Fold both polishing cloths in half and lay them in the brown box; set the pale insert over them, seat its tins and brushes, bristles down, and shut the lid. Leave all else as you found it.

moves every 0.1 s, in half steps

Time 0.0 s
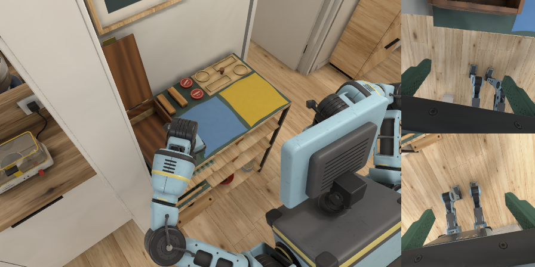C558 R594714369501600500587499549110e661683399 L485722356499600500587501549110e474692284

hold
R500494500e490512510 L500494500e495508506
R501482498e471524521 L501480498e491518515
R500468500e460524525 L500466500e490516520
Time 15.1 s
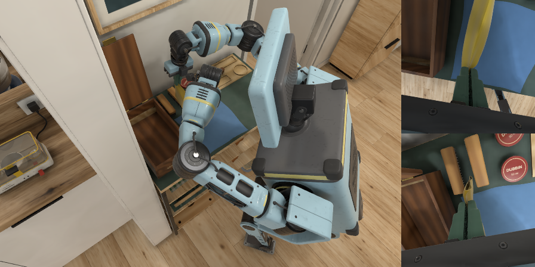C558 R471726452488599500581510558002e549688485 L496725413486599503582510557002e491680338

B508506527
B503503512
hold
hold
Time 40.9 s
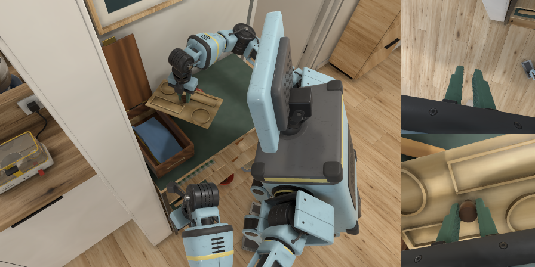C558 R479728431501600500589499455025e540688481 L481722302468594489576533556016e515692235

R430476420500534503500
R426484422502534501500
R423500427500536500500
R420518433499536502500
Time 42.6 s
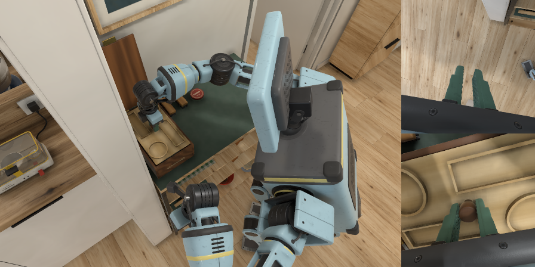C558 R450742408501600501561500420025e518694443 L481722302468594489576533556016e515692235

R500510500
R500510500
R500510500
R500510500
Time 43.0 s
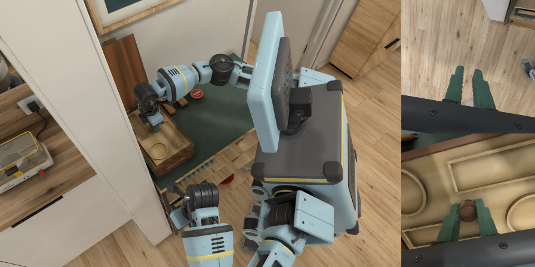C558 R450745408501600501561500420025e518695444 L481722302468594490576533556016e515692235

R500510500
R500510500
R500510500
R500510500
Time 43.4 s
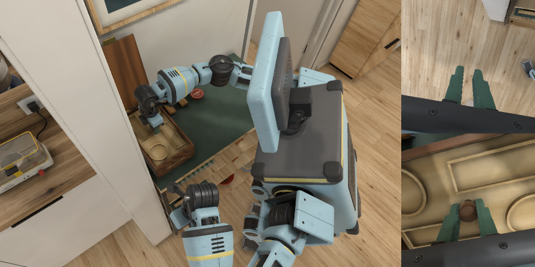C558 R450747407501600501561500420025e517696444 L481722302468594489576533556016e515692235

R500510500
R500510500
R500510500
R500510500
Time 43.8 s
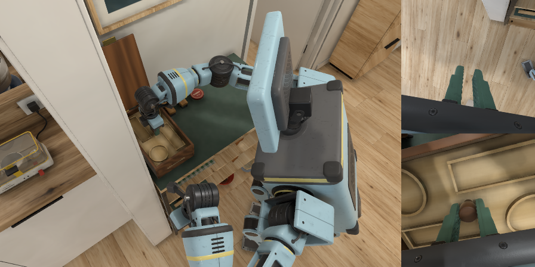C558 R450750408501600501561500420025e517698444 L481722302468594489576533556016e515692235

R500510500
R500510500
R500510500
R500508500
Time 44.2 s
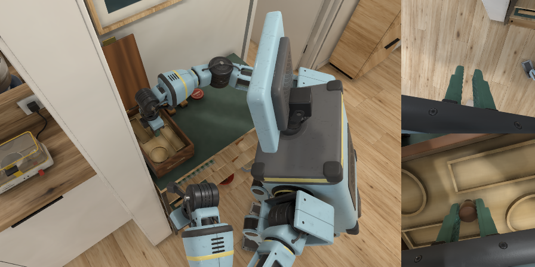C558 R450752408501600501561500420025e517699444 L481722302468594489576533556016e515692235

R500508500
R500510500
R500510500
R500510500
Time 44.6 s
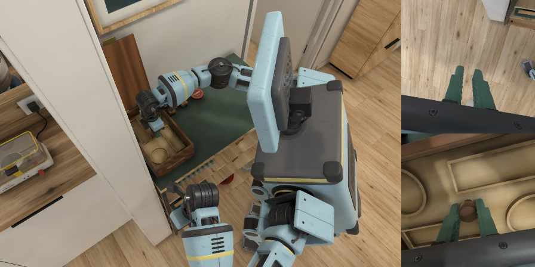C558 R450755408501600501561500420025e517700444 L481722302468594489576533556016e515692235

hold
hold
hold
R501502498499500502516
hold
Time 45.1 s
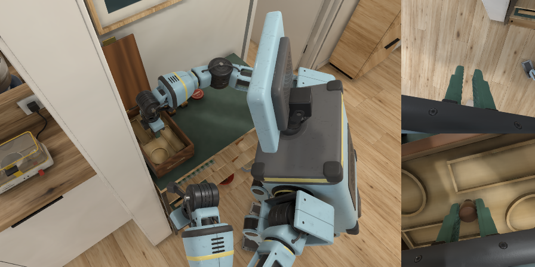C558 R450755407500600501561501420029e517700445 L481722302468594490576533556016e515692235

hold
hold
hold
hold
R500478500
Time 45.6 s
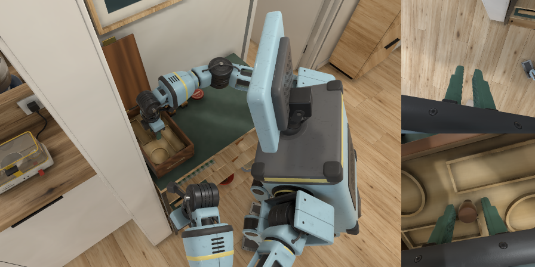C558 R450755407500600500561500420041e517701445 L481722302468594489576533556016e515692235

R502454501501498498507
R507430511501494498500
R513422523503486500518
R520444546504476498500
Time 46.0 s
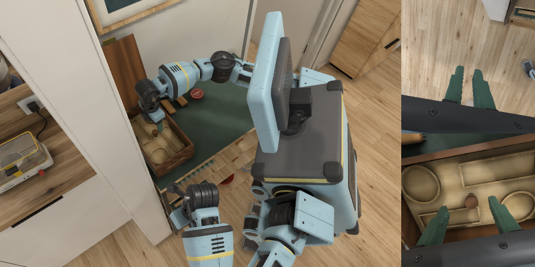C558 R452740411500600502567501426063e518694446 L481722302467594490576533556016e515692235

R525476562505468496515e523480551
R527496572507466498500e526486561
R529502573507466498510
R529506576507464498500
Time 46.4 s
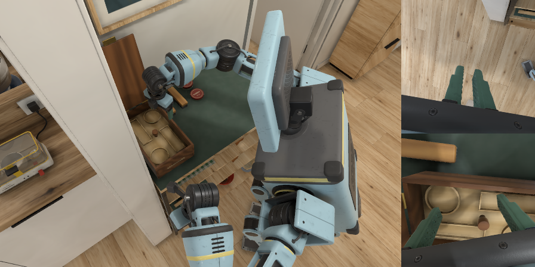C558 R458739427501600507584503445087e524691459 L481722302467594490576533556016e515691235

R530508579507464498505
R532512583507466498500
R532514586507466498500
R534516590507464498500
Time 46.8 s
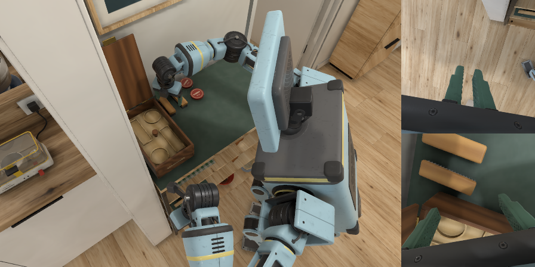C558 R464741443500599511594504467092e532692473 L481722302468594490576532556016e515691235

R534516590505466496500
R534518593507466498500
R536520594507464498503
R536522594507466498500
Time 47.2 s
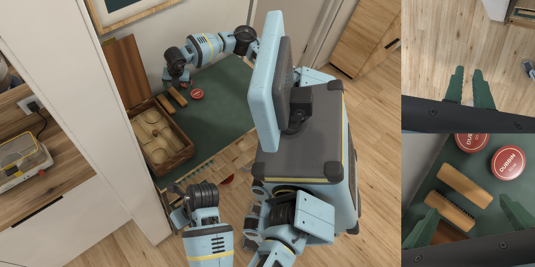C558 R473746466498599516600503497095e544694486 L481722302468594490576532556016e515691235

R536522594507466498500
R534522593507466498500e556506541
R532524589507468498500
R524526567504476498500
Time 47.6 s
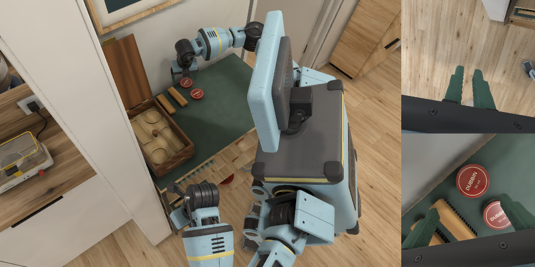C558 R480751485495598519598501521095e556697495 L481722302468594490576533556016e515692235

R514530541503486500500
R504520518503494500500
hold
hold
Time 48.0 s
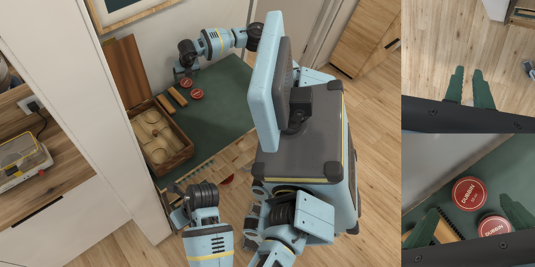C558 R481754489494598520597500526095e559699497 L481722302468594490576533556016e515691235

hold
R499512504
R499528507
R501544511498502499500
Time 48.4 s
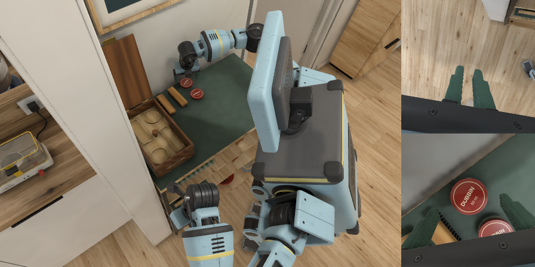C558 R481759490494598520597500526095e559700497 L481722302468594490576533556016e515691235

R500548513
R499544512
R497534508
R498518503
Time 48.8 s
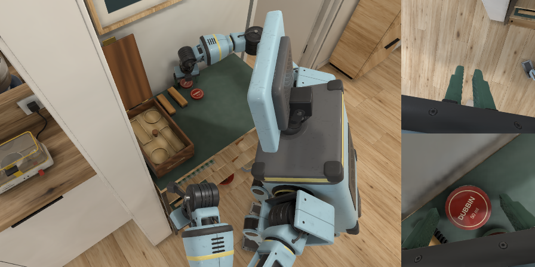C558 R481767492495598520597500525095e559704497 L481722302468594489576533556016e515691235

hold
hold
R501500498500500500460
R500500500500500500460
R500500500500500500460
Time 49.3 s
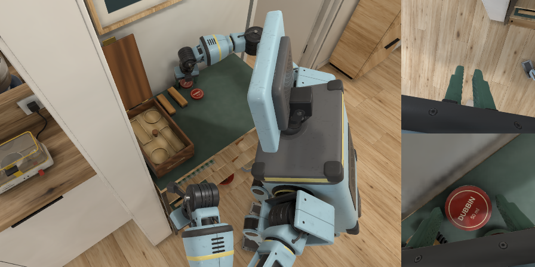C558 R481767492495598520597500525076e559704497 L481722302468594490576533556016e515691235

R500500500500500500460
R500500500500500500490
R500500500500500500490
R500500500500500500490
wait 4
R502478497
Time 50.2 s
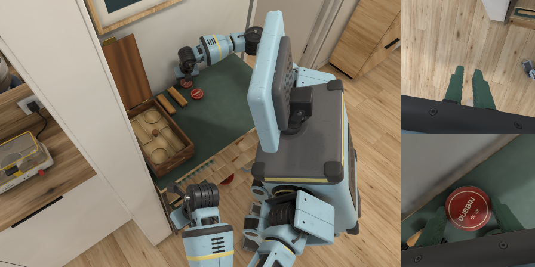C558 R481767492495598520597500525066e559704497 L481722302468594489576533556016e515691235

R503452490500498500500
R497428472500492500500
R488418453500482500500e487460490
R477432439500472500500
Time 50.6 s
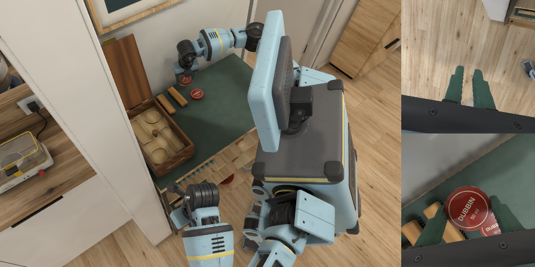C558 R479751485492598519594501534066e558698496 L481722302467594489576533556016e515691235

R467454431500466500500
R464468429501462498500
R464468429500462500500
R466472433500462500500
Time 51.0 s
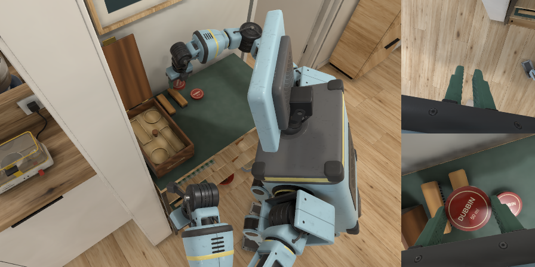C558 R472744469488598516581500559066e550694491 L481722302468594489576533556016e515691235

R465476437500462500500
R463480440499462502500
R465482445499462502500
R467484449502462501500
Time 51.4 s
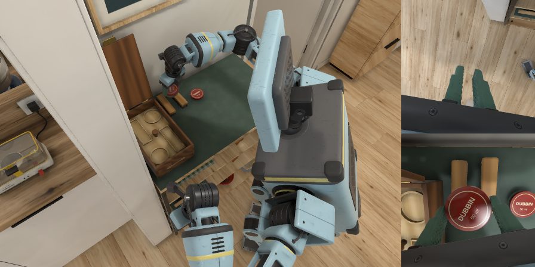C558 R464740456484598512560500580066e543693485 L481722302468594489576533556016e515691235

R465486450502462501500
R464488455500464500500
R463492456500462500500
R464494459499462502500e473494469 Le500502500
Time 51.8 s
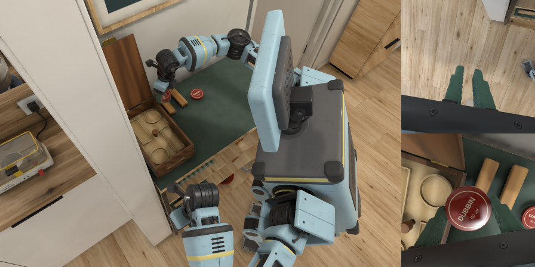C558 R456738446481598507534500594066e536692478 L481722302467594489576533556016e515691235

R465494463500464503500
R464494465502462501500
R465496463500462500500
R465500463500462500500
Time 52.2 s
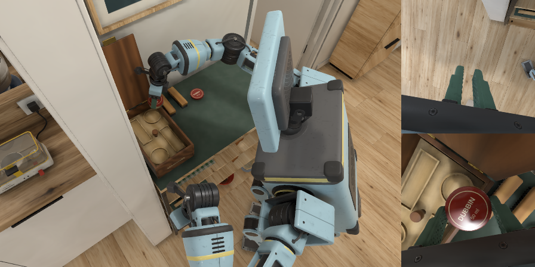C558 R448737438480598501506500600066e530692470 L481722302467594489576533556016e515691235

R467504464502464501500
R475520473502474501500
R485530483499484502500
R492522494
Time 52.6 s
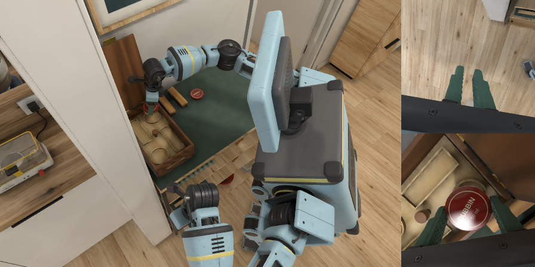C558 R443741433479598497488501599066e526694464 L481722302468594489576533556016e515691235

hold
hold
hold
R500520500
R500540500
